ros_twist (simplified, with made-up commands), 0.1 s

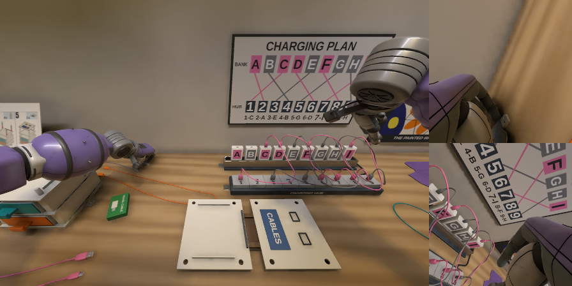R 532 -388 251, -8 -60 -80, 96 -26 11, 14, tips 15 26 124, 15 67 125, 6 43 74, -10 40 66. L 715 304 -2, 18 33 -93, -89 45 -1, 4, tips 17 -33 106, 18 -61 107, 6 -43 74, -10 -40 66. Base. Head 0 33. Camera 199 -1 440, 84 0 -54, 0 -100 0

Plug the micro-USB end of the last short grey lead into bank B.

right_twist: {linear: {x: 0.000, y: 0.000, z: 0.000}, angular: {x: 0.00, y: 0.00, z: 0.00}}
right_gripper: {position: 0.015}
right_thumb: {thumb_x: 0.000, thumb_y: 0.000, thumb_z: 0.000}
right_index: {index_x: 0.000, index_y: 0.000, index_z: 0.000}
right_middle: {middle_x: 0.000, middle_y: 0.000, middle_z: 0.000}
right_ring: {ring_x: 0.000, ring_y: 0.000, ring_z: 0.000}
left_twist: {linear: {x: 0.000, y: 0.000, z: 0.000}, angular: {x: 0.00, y: 0.00, z: 0.00}}
left_gripper: {position: 0.002}
left_thumb: {thumb_x: 0.001, thumb_y: -0.042, thumb_z: -0.020}
left_index: {index_x: 0.011, index_y: 0.036, index_z: -0.019}
left_middle: {middle_x: 0.000, middle_y: 0.001, middle_z: -0.027}
left_ring: {ring_x: 0.000, ring_y: -0.001, ring_z: -0.030}
cmd_vel: {linear: {x: 0.000, y: 0.000}, angular: {z: 0.00}}
head: {pan: 0.00, tilt: 0.00}
